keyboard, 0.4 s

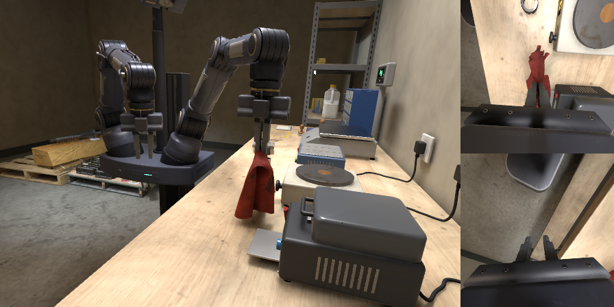R -247 219 746, 0 100 0, 98 0 21, 24. L 77 150 590, 0 100 -1, 95 0 -32, 4. Camera 321, 1 27 96, 100 -3 0

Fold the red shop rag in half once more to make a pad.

L> a2 r11 w7 k11 j4 z3
